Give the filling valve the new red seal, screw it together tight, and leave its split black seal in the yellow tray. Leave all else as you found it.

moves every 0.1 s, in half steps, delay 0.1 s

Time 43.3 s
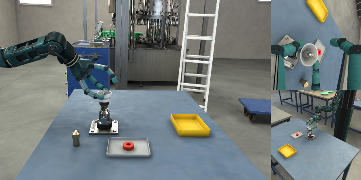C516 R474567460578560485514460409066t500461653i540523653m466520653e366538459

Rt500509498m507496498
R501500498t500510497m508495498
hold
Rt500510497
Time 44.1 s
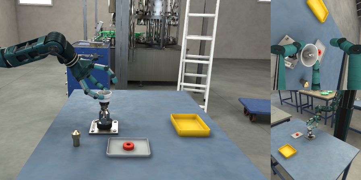C516 R474566460578560485514460409065t500464652i540523653m466520653e366538459

R501440498
R500432500
R496444514498498499500
R492464537498496499500
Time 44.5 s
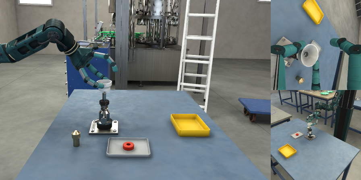C516 R473554461579560485514460409065t500464652i540523653m465520653e369536459

R489488566498492499500
R486508587498490499500
R484532598498488499500
R484552595498486499500
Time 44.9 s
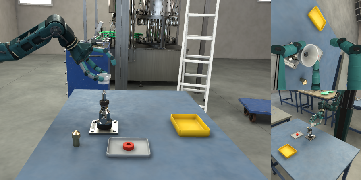C516 R471555478580559490520459411065t500464652i540523653m465520653e367537464

R484570586498484499500
R484584579497484501500
R488592565498486499500
R491598551500486500500
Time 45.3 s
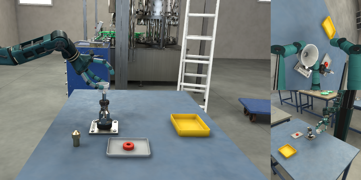C516 R468572495581559497528457415065t500464652i540523653m465520653e362539469

R494600529500486500500
R498594511498488499500
R498576499498492499500
R499554497500494500500
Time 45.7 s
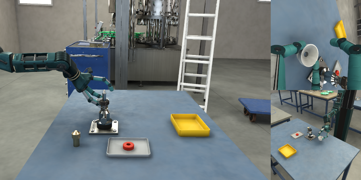C516 R467591499581558503535455418065t500464652i540523653m465520653e363539469

R499538497
R500526500
R500514500
hold
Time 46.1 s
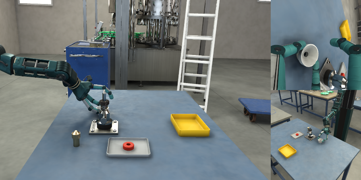C516 R467597499581558504536456418064t500464652i540523653m465520653e364538469

hold
R500500500t500499500m502499499
Rm501499500
R500498500m499500500
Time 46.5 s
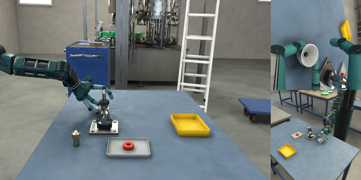C516 R467597499581559504536456418066t500462652i540523653m465520653e364538469

R500494500i501501500m499501500
R500480500t500499500i502501500m498501500
R501460498t500498500i503502500m498501500
R503434488500504500500t500497500m498501500
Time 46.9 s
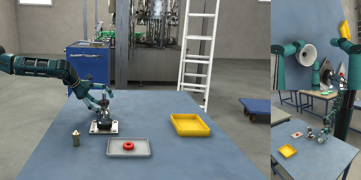C516 R467593499581559504536456418069t500461652i542524653m463522653e363539469

R504414474501508503500t500495500i501500500
R506402457502512504500i499499500
R509400445502516504500t500497500i497498500
R512406433502518504500i496498499m500500499
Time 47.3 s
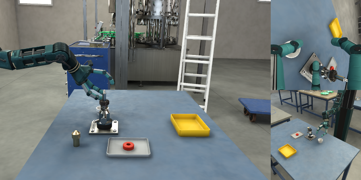C516 R468574490580561499531458415073t500457652i542524653m461522653e363539467

R514414420502518504500t500499500
R515434407502518504500i498499500
R517452401502518504500
R515478411502516504500
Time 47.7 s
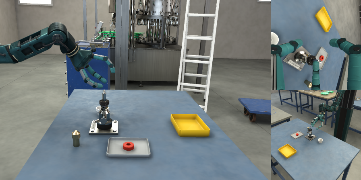C516 R471559471577563490521460411072t500456652i539522652m462522652e368537462

R512500428501512503500
R506534457
R504556481500504500500
R501566494
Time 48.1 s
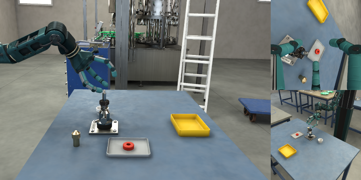C516 R473564461575564486516461409071t500456652i538522652m462522652e369536459

R498560499
R497548501
R500534500
R502518501
